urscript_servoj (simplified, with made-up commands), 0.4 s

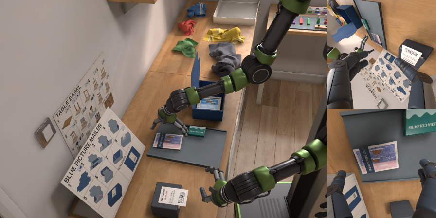R joints -11 14 66 -24 -47 -142, 597 -152 96, -1 0 -100, -96 27 1, 126, tips 0 -88 137, 12 87 139, -12 87 139. L joints 23 -17 108 25 -64 -122, 441 202 203, 37 -76 -53, 44 64 -63, 59, tips 0 38 146, 12 -38 147, -12 -38 146. Torso joints 808. Base. Camera 489 844 1221, 9 -71 -70, -99 -3 -10
right: servoj([-0.1948, 0.2447, 1.1584, -0.4118, -0.8139, -2.4826])
right: rq_move(0)
right: set_thumb([0.000, -0.088, 0.137])
right: set_index([0.012, 0.087, 0.139])
right: set_middle([-0.012, 0.087, 0.139])
left: servoj([0.4091, -0.2997, 1.8814, 0.4402, -1.1137, -2.1362])
left: rq_move(135)
left: set_thumb([0.000, 0.038, 0.146])
left: set_index([0.012, -0.038, 0.147])
left: set_middle([-0.012, -0.038, 0.146])
set_torso([0.808])
set_base([0.000, 0.000, 0.0000])

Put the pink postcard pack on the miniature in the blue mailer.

right: servoj([-0.1764, 0.2664, 1.1327, -0.3292, -0.7552, -2.6236])
right: set_index([0.012, 0.087, 0.138])
left: set_thumb([0.000, 0.039, 0.146])
left: set_index([0.012, -0.038, 0.146])
